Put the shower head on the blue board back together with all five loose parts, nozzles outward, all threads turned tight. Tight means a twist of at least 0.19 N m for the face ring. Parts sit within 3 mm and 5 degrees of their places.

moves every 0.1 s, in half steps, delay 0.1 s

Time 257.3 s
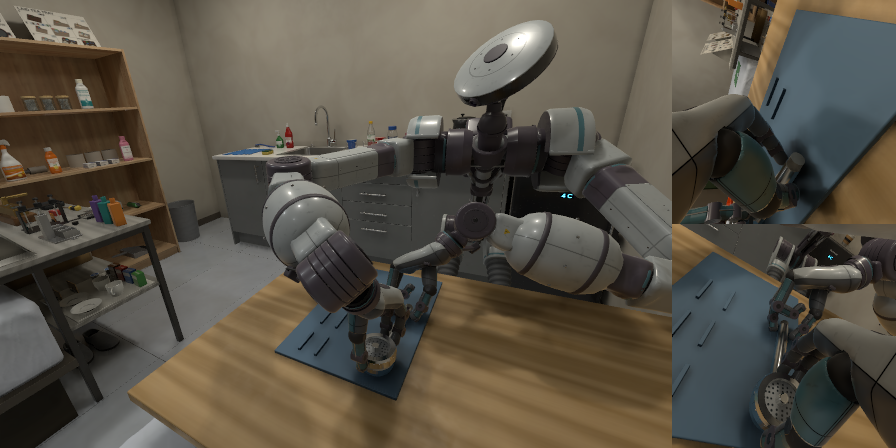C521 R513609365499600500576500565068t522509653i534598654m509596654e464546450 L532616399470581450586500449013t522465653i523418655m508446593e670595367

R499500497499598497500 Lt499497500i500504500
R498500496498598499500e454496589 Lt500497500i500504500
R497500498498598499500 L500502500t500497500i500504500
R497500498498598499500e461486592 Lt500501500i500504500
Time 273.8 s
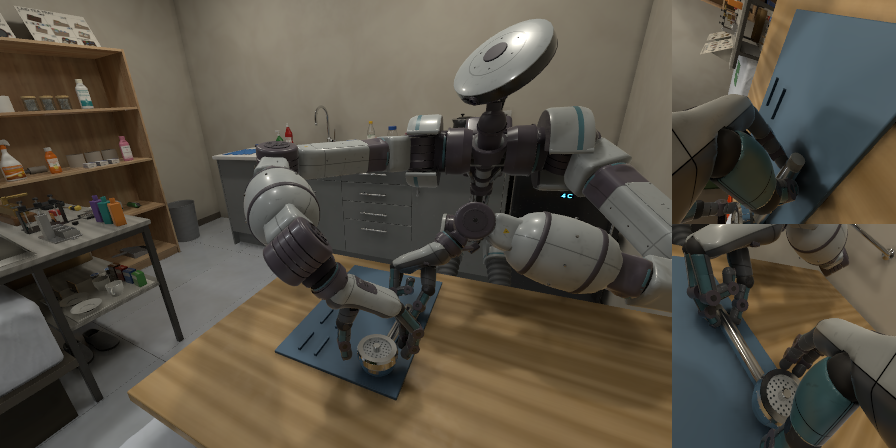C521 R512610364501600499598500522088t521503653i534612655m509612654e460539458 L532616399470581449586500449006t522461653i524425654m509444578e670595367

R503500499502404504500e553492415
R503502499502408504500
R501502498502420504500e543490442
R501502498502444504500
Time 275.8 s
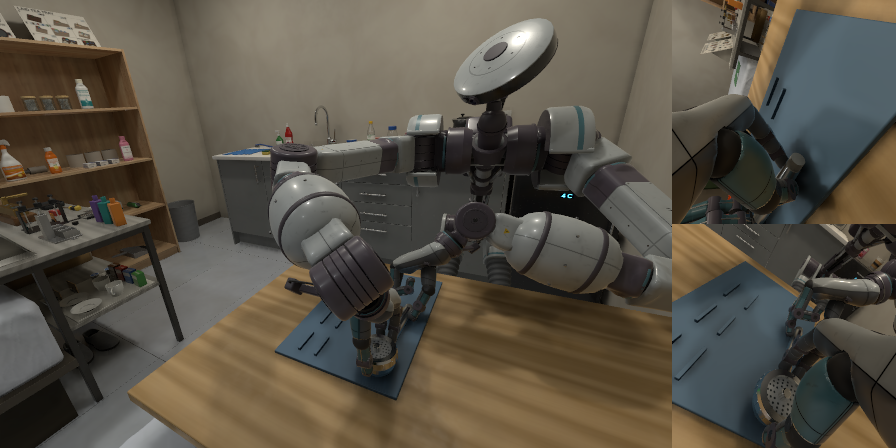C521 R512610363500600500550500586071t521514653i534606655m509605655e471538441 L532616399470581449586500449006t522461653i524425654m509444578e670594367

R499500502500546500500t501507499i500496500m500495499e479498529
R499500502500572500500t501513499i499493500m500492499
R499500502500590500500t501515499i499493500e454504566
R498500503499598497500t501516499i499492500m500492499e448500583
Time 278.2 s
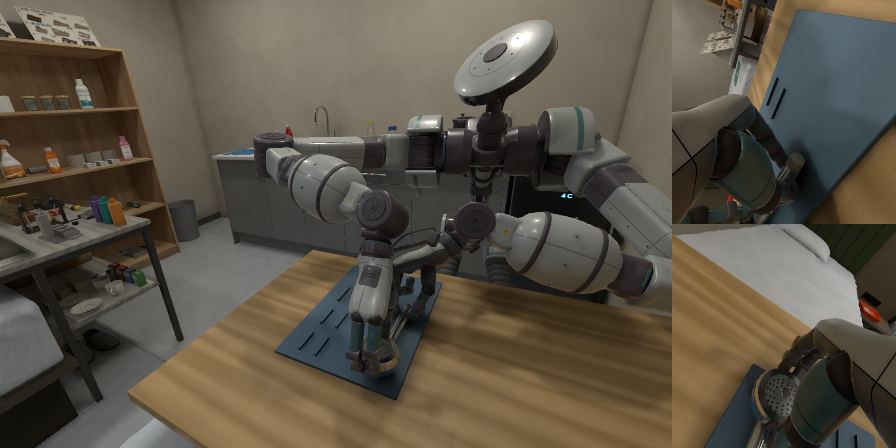C521 R512610364502600500440501420068t521515653i534604655m509602654e453532473 L532616399470581449586500449006t521461653i524425654m509444578e670595367

R501500498502600504500
R503504499502600504500e552508395
R502502497503600502500e552504403
R502502497503598502500e560472408
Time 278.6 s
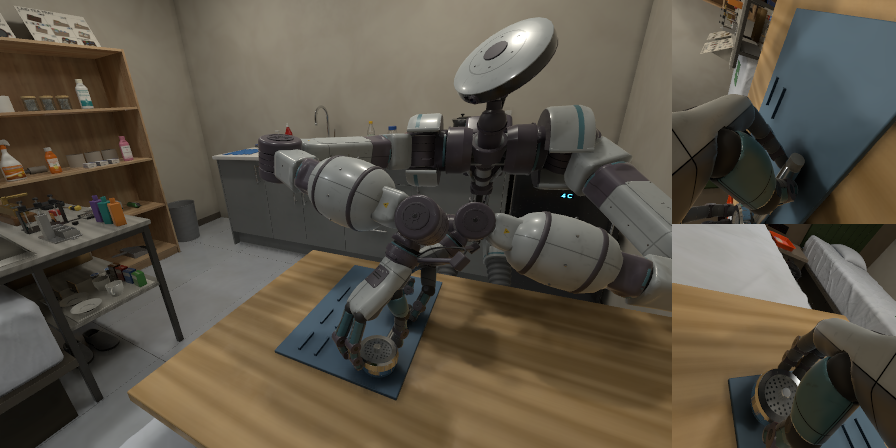C521 R512610364501600499403501477068t521514653i533604655m509602654e462532454 L532615399470581449586500449006t521461653i524425654m509444578e670594368

R502502497503594502500e566436414 Le501502498
R501498496503584502500e568420430
R500502500503558502500e544452455
R499498497502532501500e528466475
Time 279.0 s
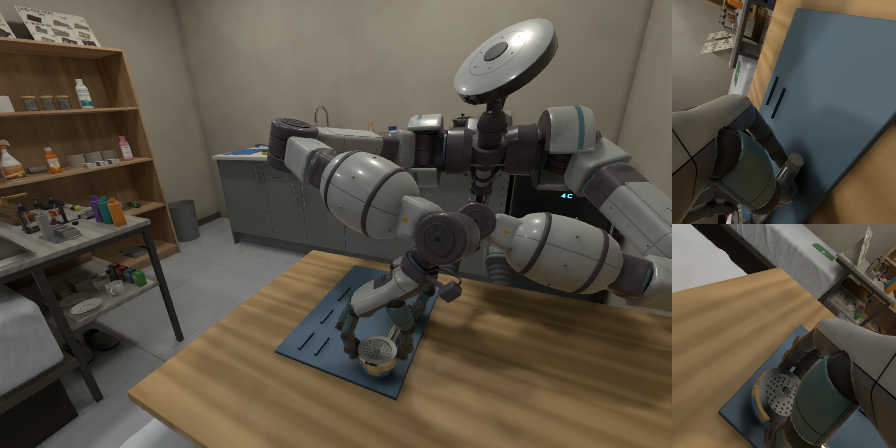C521 R513610364500600500405500533068t521515653i533604655m509602654e473521441 L532616399470581449586500449006t521461653i524425654m509444578e670594367

R498498499502514501500
hold
hold
hold
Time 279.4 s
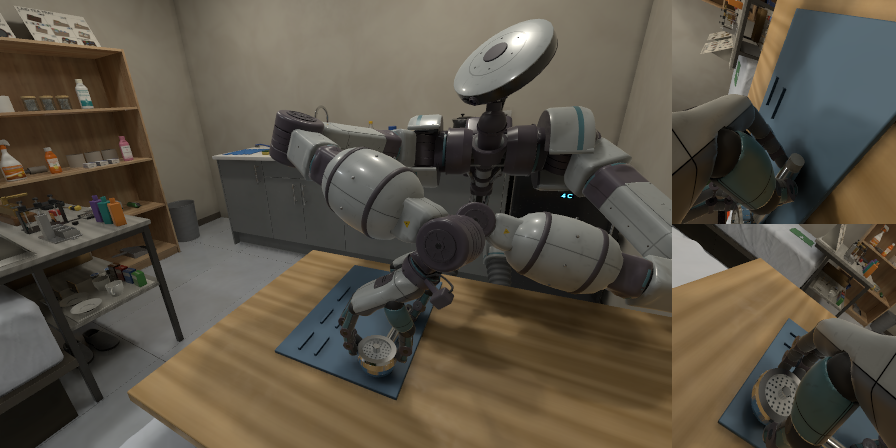C521 R513610364500600500408500538068t521515653i533604655m509602654e475519440 L532616399470581449586500449006t521461653i524425654m509444578e670595367

R499498497500502500500t502515499i500494499
R499500497500504500500t501507500i500497500m500497500
R499500497500504500500t500499500i500500501m500501500
Ri500501500
R500500500500494500500t501499500
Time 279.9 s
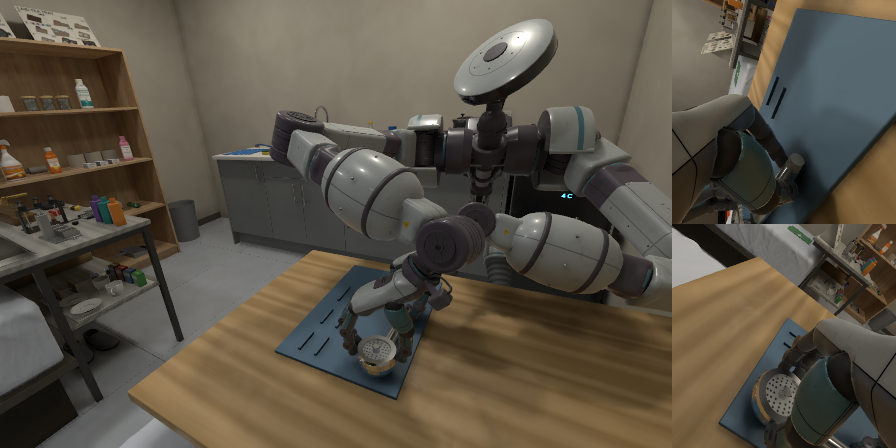C521 R512610364500600500409500540070t520513653i534605655m509604655e475520439 L532616399470581449586500449006t521461653i524425654m509444578e670595367

R500500500500480500500i500501500m500501500
R498500499499452502500t501498500i500502500m500502500e485486523
R497498498499426502500t500493500i500506500m500506500
R498498499500410500500t500490500i500508500m500508500e463480557
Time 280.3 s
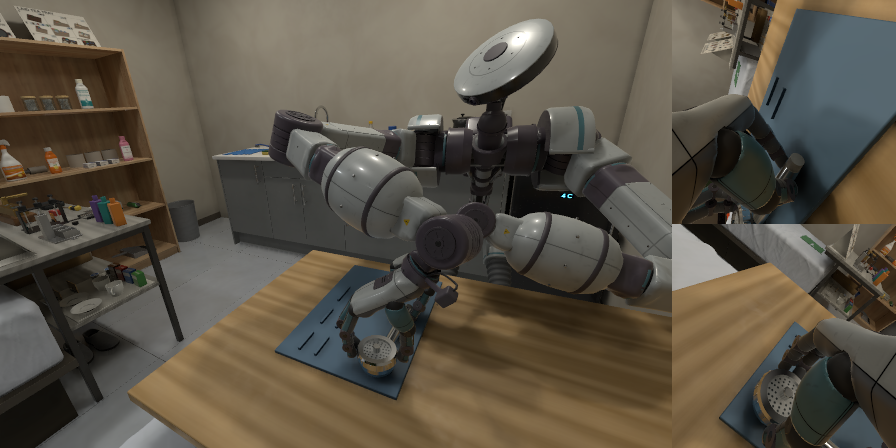C521 R512610363500600500402500519074t521512653i534607655m509606655e472517444 L532616399470581450586500449006t521461653i524425654m509444578e670595367

R499500502500402500500t500493500i500506500m500506500e455480573
R499500502498398499500i500502500
R499500502498398499500i500499500e445498595
R497498501497400498500
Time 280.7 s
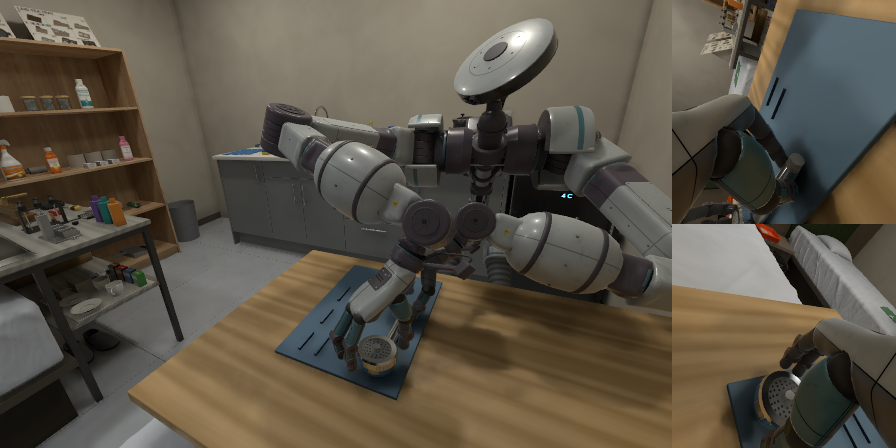C521 R512610364500600501408500461089t521504653i534614655m509613655e466515454 L532616400470581450586500449006t521461653i524425654m509444578e670595367

R499498502497400498500e441538607
R496498502497400498500
R496500502497402498500
R497496498497414498500e474510569
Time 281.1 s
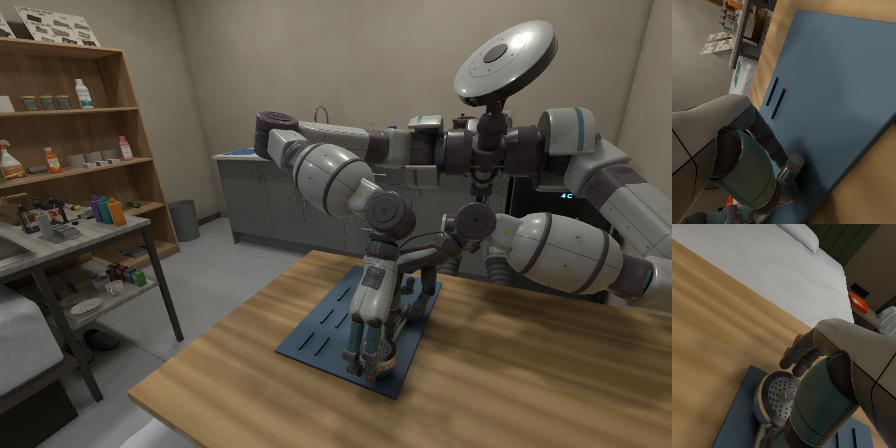C521 R512610364499600501463501407089t521503653i534613655m509613655e454522478 L532616399470581450586500449006t521461653i524425654m509444578e670595367

R498498499498426499500
R498498499499432497500
R497502501499436497500e495502518
R497498498498440496500
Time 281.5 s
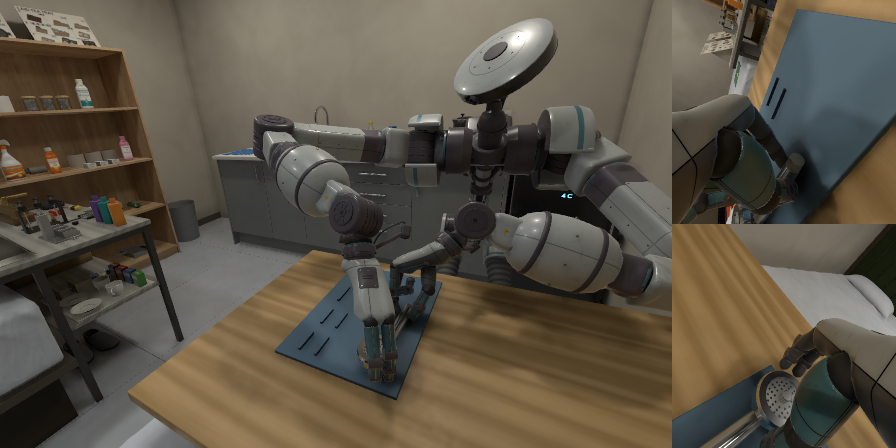C521 R512610364499600501514501401089t521503653i534613655m509613655e452521484 L532616399470581449586500449006t521461653i524425654m509444578e670595367

R499498497499444497500
R498500499499444497500e492552502 Le500502500
R499498497498442499500e489574498 Le500502500
R497502501501438498500
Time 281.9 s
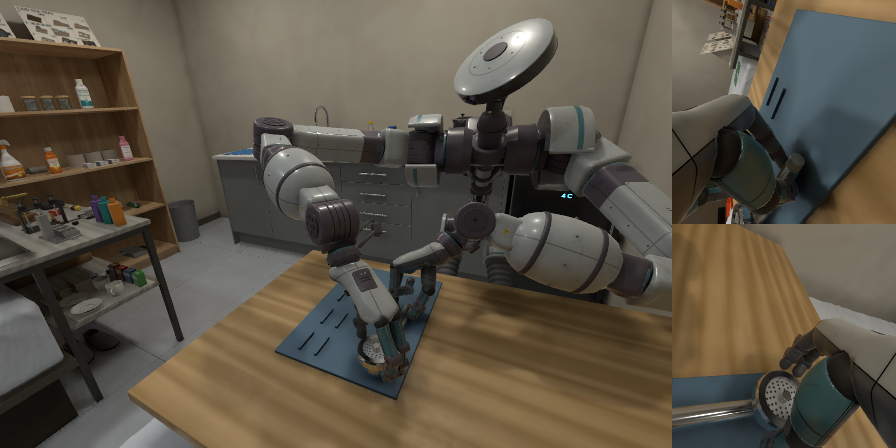C521 R512610364499600500552500415089t521503653i534613655m509613655e450529485 L532616399470581449586500449006t521461653i524425654m509444578e670595367

R498500499501434498500 Lt503486496i502514496
R500500500501428498500
R501502498500422500500e516532443
R501502498500412500500
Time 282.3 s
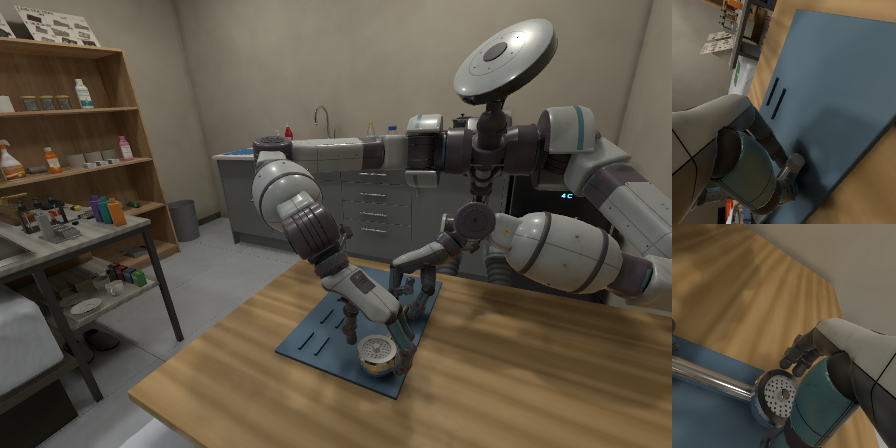C521 R512610364500600499586500448089t521503653i534613655m509613655e451538477 L532616399470581449586500449006t521461653i524425655m509444578e670595367

R501502498502406501500e533516414
R501500498502400501500
R502500497502400501500e548508398
R503502499503398502500
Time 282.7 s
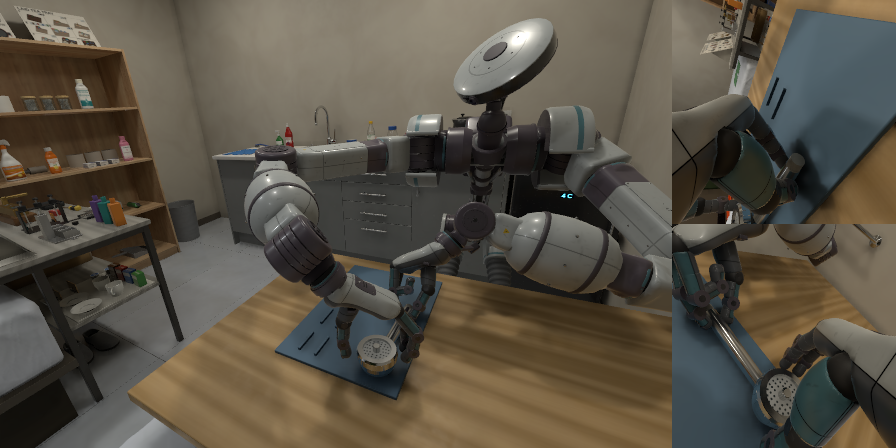C521 R512610363500600498599500512089t521503653i534613655m509613655e458542460 L532616399470581449586500449006t521461653i524425655m509444578e670595367

R503502499503400502500e555490405
R503500499502400504500e556476415
R501498498502400504500
R501498498501402506500e550482435
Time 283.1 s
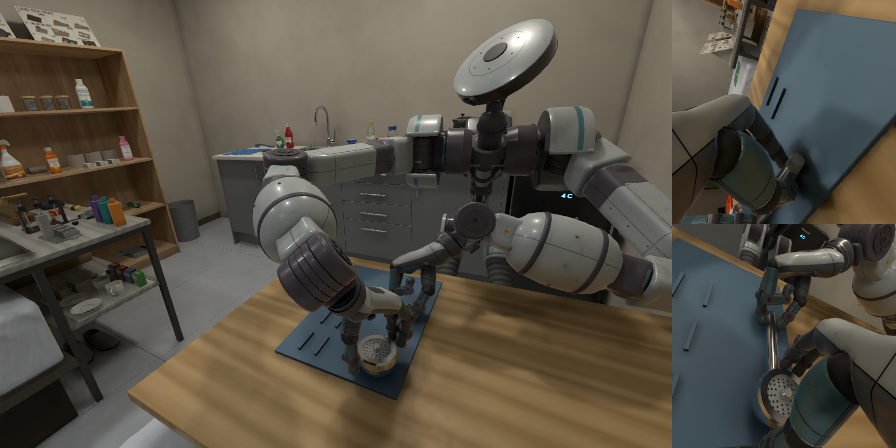C521 R512610363501600499568500574089t521503653i534613655m509613655e469540444 L532616399470581449586500449006t521461653i524425655m509444578e670595367

R501502498501406506500e546464444
R502500501499426504500e533452464
R502498501502454504500
R497498501501478503500
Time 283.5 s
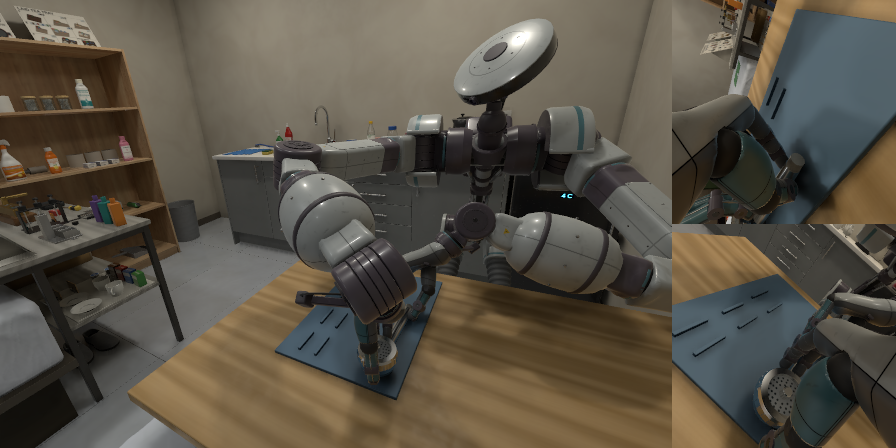C521 R512610363501600499516500599089t521503653i534613655m509613655e475533436 L532616399470581450586500449006t521461653i524425655m509444578e670595367

hold
hold
R500500500
hold
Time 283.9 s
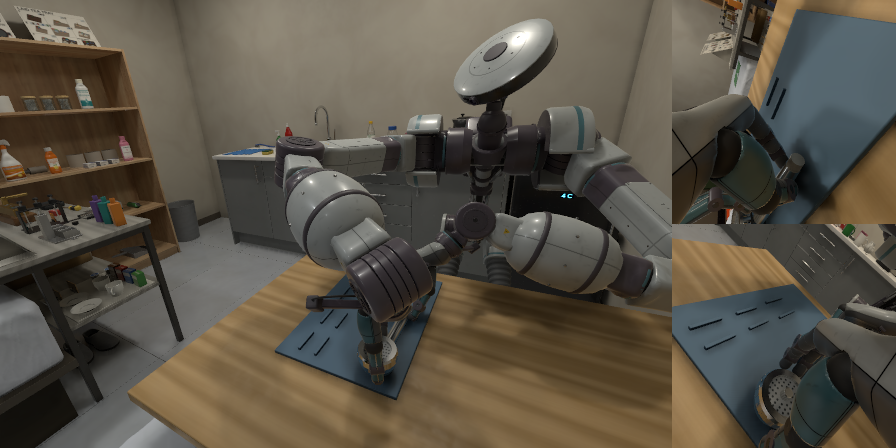C521 R512610363500600500510500599089t521503653i534613655m509613655e475533436 L532616400470581450586500449006t521461653i524425655m509444578e670595367

Rt500504500m500498500
R502500501502502501500t500506500i500497499m500495500
R502500501500504500500t500506500
R502500501t500506500i500496500m500495500
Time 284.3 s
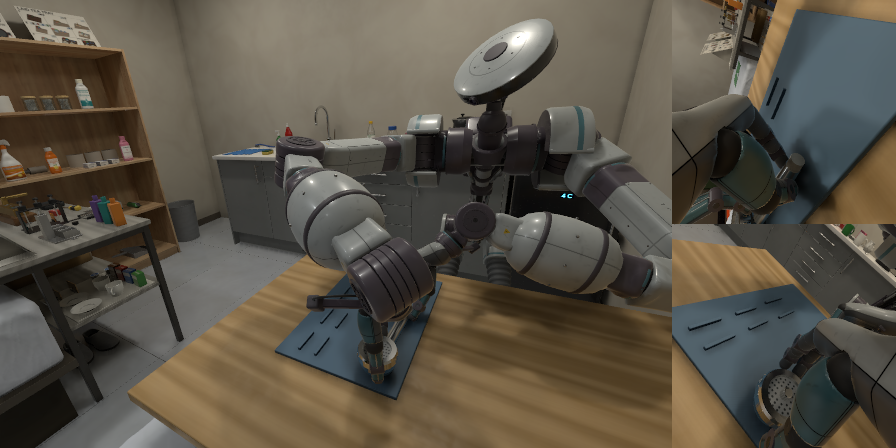C521 R512610363500600500511500599082t521508653i534611655m509609655e475533436 L532616400470581449586500449006t521461653i524425655m509444578e670595367

R499500502500502500500t500505500i500495500m500495500
Rt500505500i500494500m500495500
R500500500t500505500i500495500m500495500
Rt500499500i500494500m501500500
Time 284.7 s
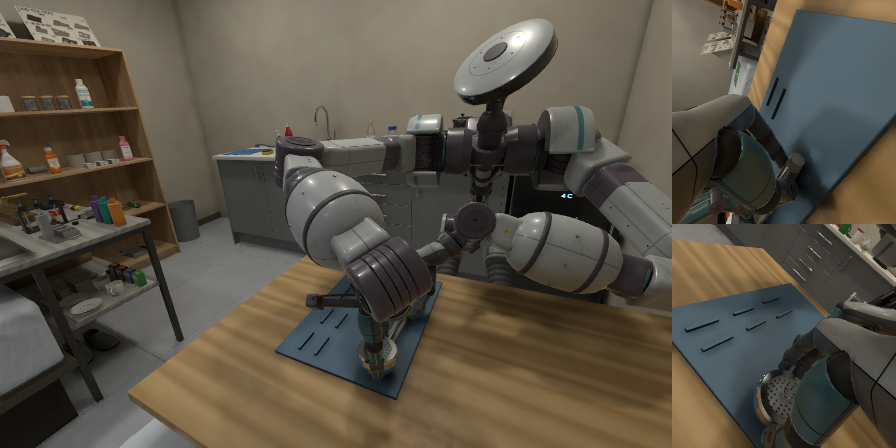C521 R512610364500600500512500599071t521513653i534604654m509604655e475533436 L532616399470581450586500449006t521461653i524425655m509444578e670595367

Rt500501500i500499500m500499499
Rt500508500i500497500m500496499
R500500500500502500500t501515499i499495500m500493499
R500500500500510500500t501516499i499493500m500492499
R500500500500524500500t501516499i499492500m500491499
R500500500500548500500e486506515
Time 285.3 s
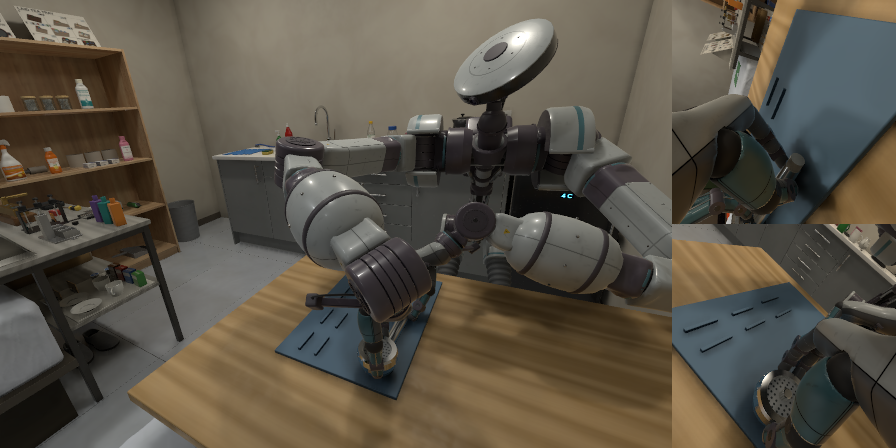C521 R512610363500600500517500599068t521514653i534603655m509603654e475534437 L532616399470581450586500449006t522461653i524425655m509444578e670595367

R498500499500572500500t501516499e475504531
R497498501501588498500
R497498501499594497500e455510557
R497500501499596497500e450504572
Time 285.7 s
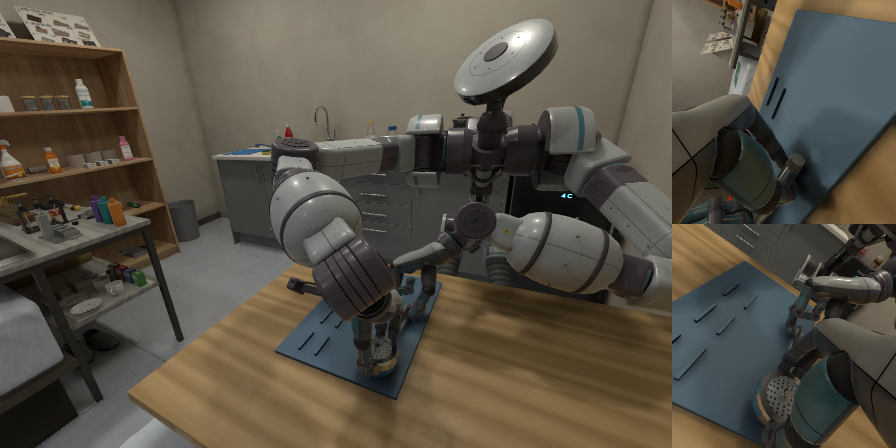C521 R512610363499600501563500578068t521514653i534603655m509603654e468536444 L532616399470581450586500449006t521461653i524425655m509444578e670595367

R497498501499598497500
R499498502499598497500e449496586
R499500502499598497500
R499498502498596499500e454490596
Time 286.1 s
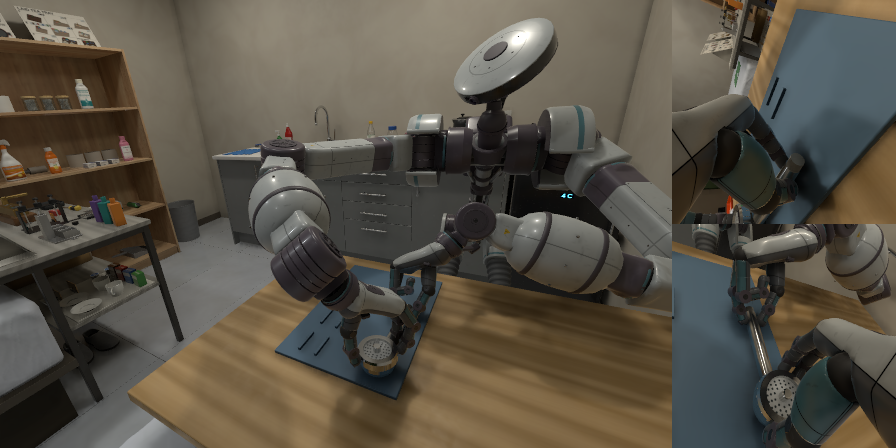C521 R512610364499600501598501521068t521514653i534603655m509603654e459535460 L532616399470581450586500449006t521461653i524425655m509444578e670595367

R497498501498596499500e460480593
R499498502497594498500
R499498502497590498500e473468578
R500498500497580498500
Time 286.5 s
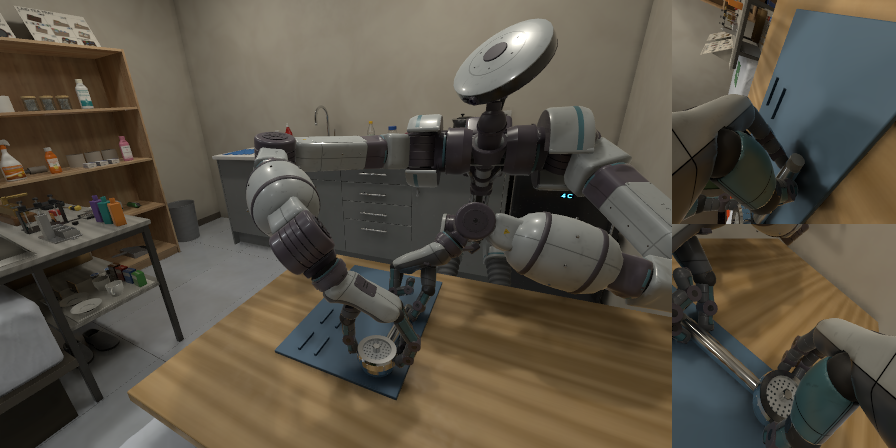C521 R512610364499600501590501456068t522514653i534603655m509603654e453530477 L532616399470581450586500449006t521461653i524425655m509444578e670595367

R500498500498570499500e493454543
R502500501497562501500
R500498500497558501500
R502498501498554499500
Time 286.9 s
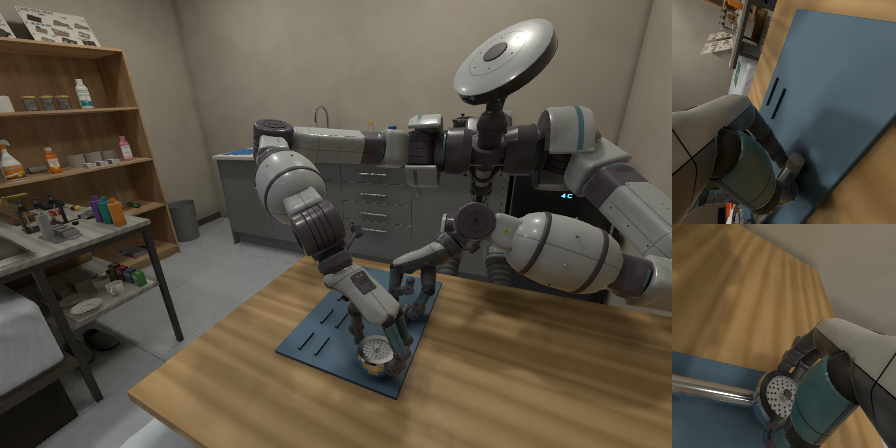C521 R512610364500600501563501422068t522514653i534603655m509603654e452523482 L532616399470581450586500449006t521461653i524425655m509444578e670595367

R502500501500554500500e502480508
R502500501500556500500e496516507
R500500500500558500500e489540510
R500502500500560500500e489554502
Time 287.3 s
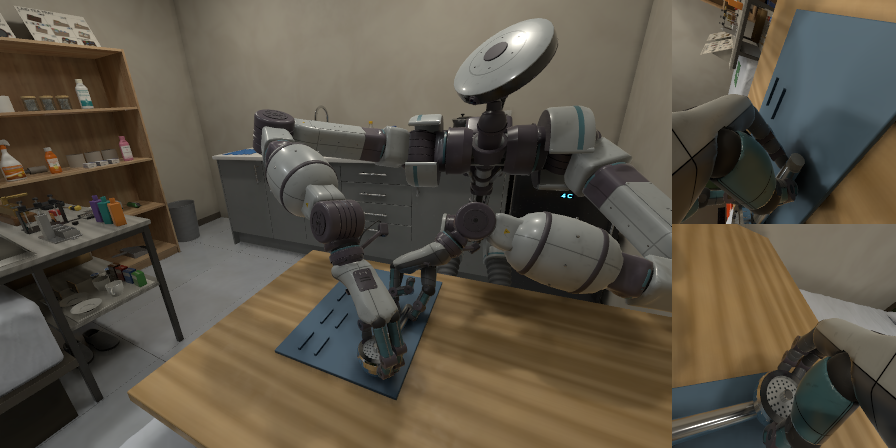C521 R512610364500600501524500403068t521514653i534603655m509603654e451521485 L532616399470581450586500449006t521461653i524425655m509444578e670595367

R500500500500568500500e492566490 Le500500500
R500500500500582500500e500560471 Le499500502
R500502500500592500500
R501500498501596503500
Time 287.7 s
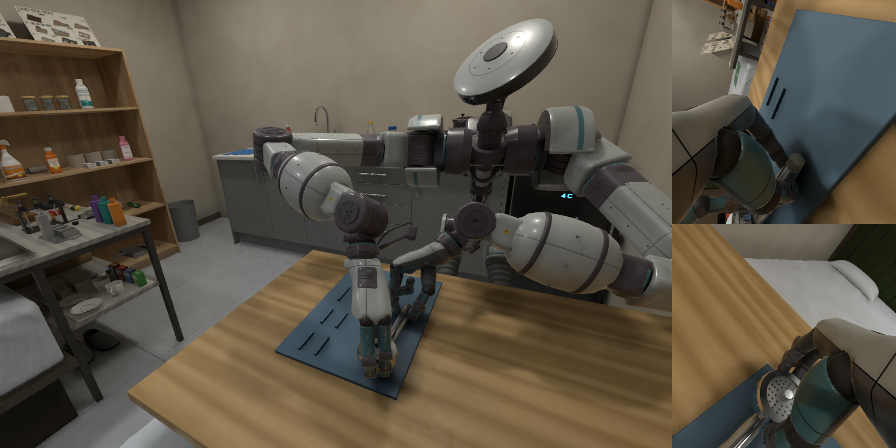C521 R512610364501600500474500403068t521514653i534602655m509603654e451532480 L532616399470581449586500449006t521461653i524425655m509444578e670595367

R501502498502596504500e535492406
R501502498503598502500
R503502499502598501500e547486399
R502504501503598502500e550490401
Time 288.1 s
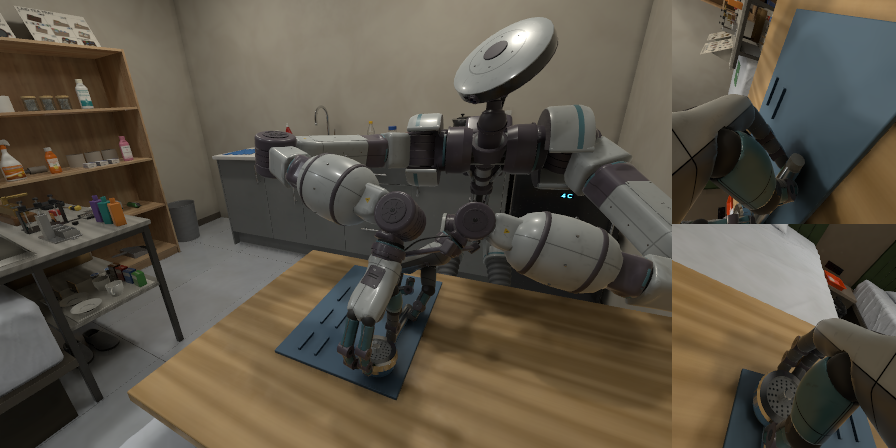C521 R512610364501600499419501441068t521514653i534602655m509603654e458531462 L532616399470581449586500449006t521461653i524425655m509444578e670595368

R502502501505594503500
R503502499506590502500e556482415
R504502501504578501500t505516499m499491499e554456428 Le503496499
R503500502504554501500e543450449
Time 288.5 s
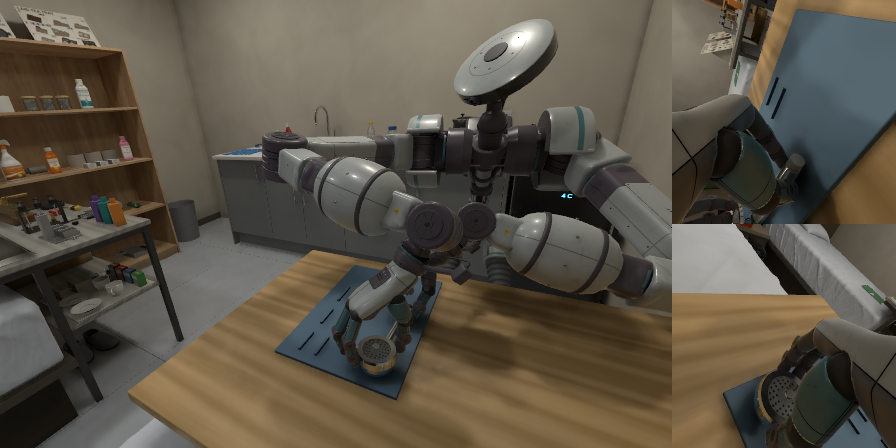C521 R512610364500600499400500493068t518514653i534602655m510604654e465530450 L532616399470581449586500449006t521461653i524425655m509444578e670595368

R502504504504530501500t508515499
R502500501503514499500 Lt504485497
hold
hold
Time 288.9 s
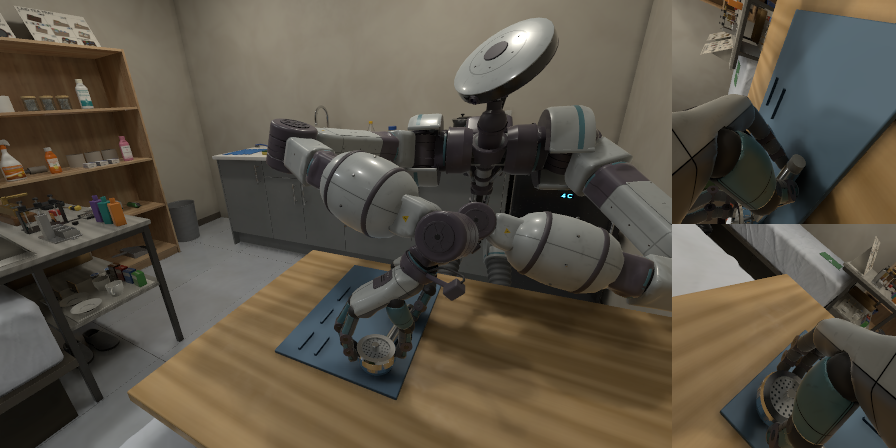C521 R512610363499600499402500518067t517516653i535602655m509605655e471524443 L532616400470581450586500449007t522463653i524426654m509444578e671594367

Rt509515499i498492499m499489498
Rt508512500i498493500m499490499 Lt503486496i501509497
Rt503505500i499497500m500496500 Lt501494499i500504499
Rt499500500i500501500m501500500 Lt500501500i500499500
Rt499499500m500501500
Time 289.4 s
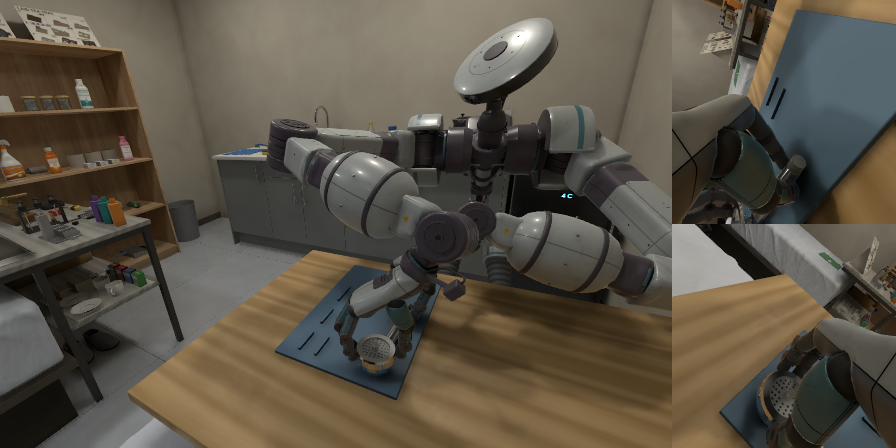C521 R512610363499600499402499518069t518515653i535603655m509606655e471524443 L532615400470581449586500449008t522463654i524426654m509444578e670594367

Rt500499500 Lt500501500
Rt500499500i499500500m499500500 Li500499500
Rt500497500i499502500m500502500 Lt500502500i499498500
Rt501493500i499506500m500506500 Lt500505500i499493500m500500502
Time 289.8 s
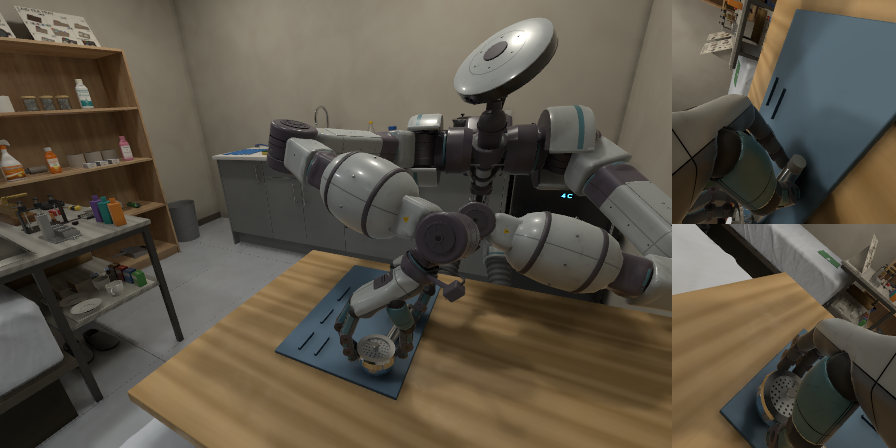C521 R512610364500600500402500519071t517514653i535605655m509607655e471524443 L532616399470581449586500449010t522465654i524425654m509444578e670594367

Rt502491500i499508500m500507500 Lt500508499i499490500m500501506
Rt503494500m500504499 Lt500506499i499490500m500503507
Ri499501500m500500499 Lm500501508
Rt502499500m500498500 Lt500501500m500500508
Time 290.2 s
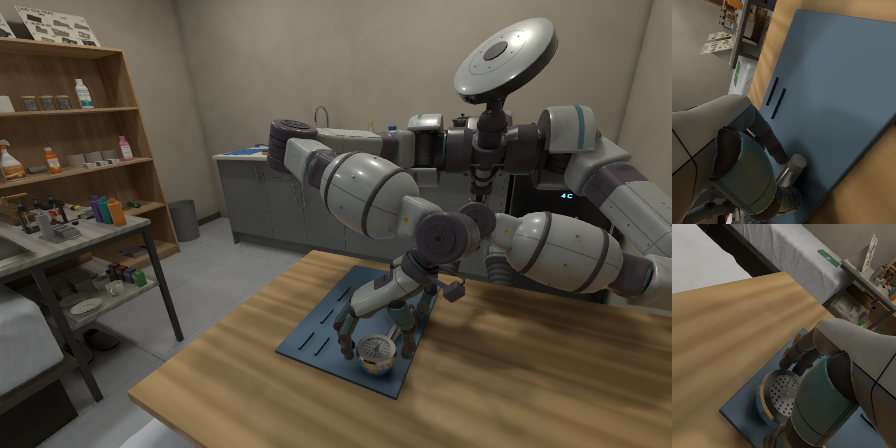C521 R513610364500600500402500520087t520505653i534613655m509614655e471524443 L532616399470581449586500449022t521473653i523414654m509447585e670594367

Rm500498500 Lt500499500m500499506
R500494500 L504490505t500499500
R500488500 L507478514
R500468500e507458504 L518452531m500500501
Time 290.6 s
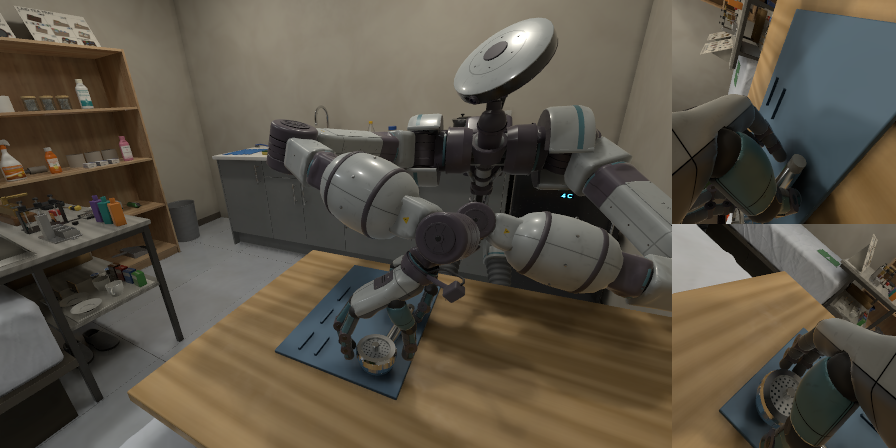C521 R513610364500600500402500520086t521505653i534612655m509612654e471524443 L532615400470581450586500449023t521472653i522412654m509446592e670594367

R500448500e513434506 L525430545
R502432501499498502500e508436513 L525428543
R503434507496496502500e501458517 L518450531
R507446519488486507500 L507476514
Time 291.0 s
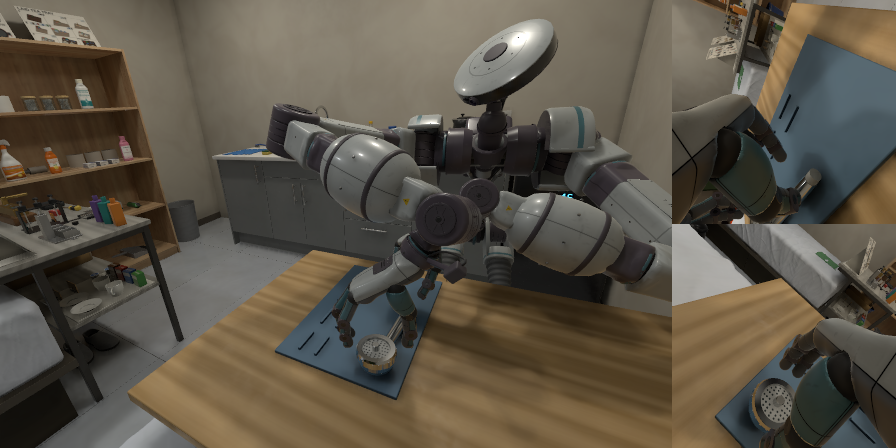C521 R513599364499600499402500519086t521505653i534612655m509612654e473512445 L537602408470581449586500449023t521472653i522412654m509446593e667588364

R513458535478474515500
R518464553470462524500 L499500502
R520460561464454526500e461486570
R522462562462452525500
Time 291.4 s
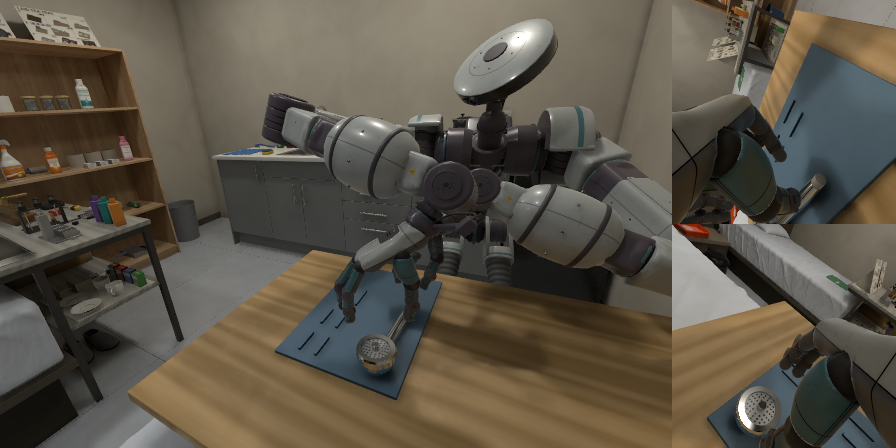C521 R515590371489598482401489500086t521505653i533612655m509612654e467507456 L538600409470581450586500449023t521472653i522412654m509446593e667588364

R518468557466456523500
R513476542475468517500
R508486524483480511500
R503494509
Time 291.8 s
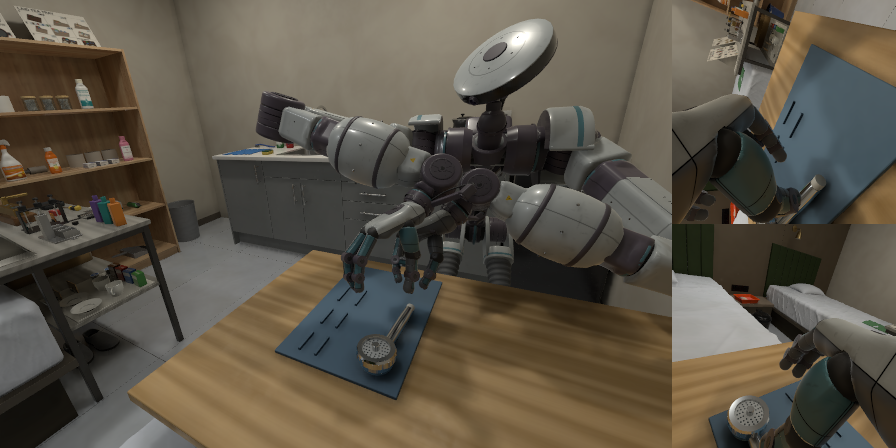C521 R518583380484589458407473477086t521505653i533612655m509612654e461507468 L538600409470581450586500449023t521472653i522412654m509446593e667588364

R501500503
hold
R500502500500500500500
hold
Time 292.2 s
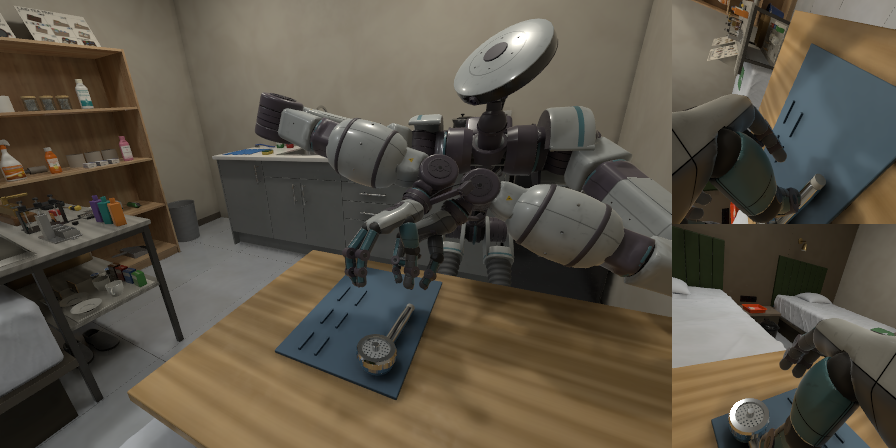C521 R519583381484588456408471475086t521505653i533612655m509612654e461508468 L538600409470581449586500449023t521472653i522412654m509446593e667588364

hold
hold
hold
hold
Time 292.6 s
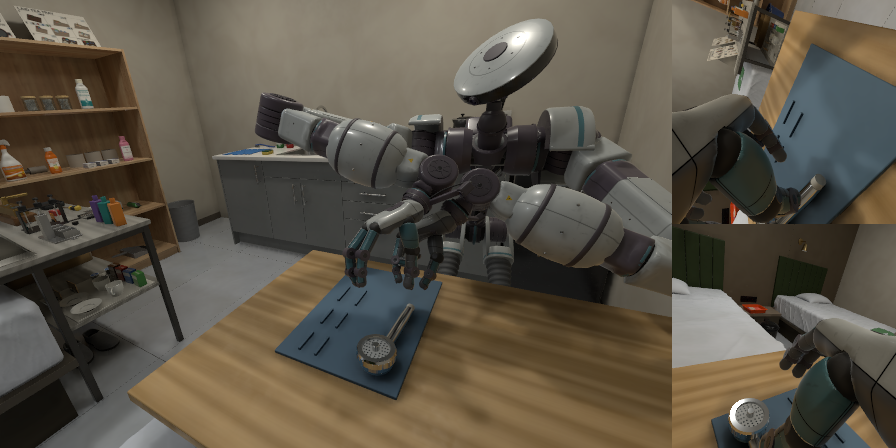C521 R519583381484588456408471475086t521505653i533612655m509612654e461508468 L538600409470581449586500449023t521472653i522412654m509446593e667588364

hold
hold
hold
hold
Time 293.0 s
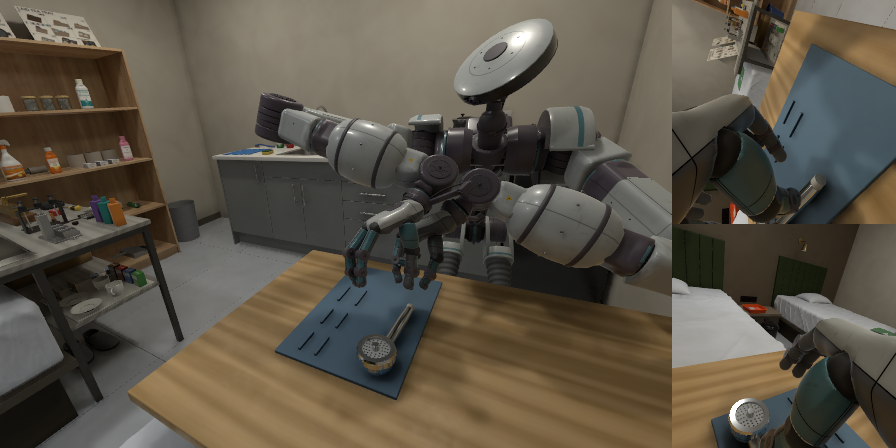C521 R519583381484588456408471475086t521505653i533612655m509612654e461508468 L538600409470581449586500449023t521472653i522412654m509446593e667588364

done
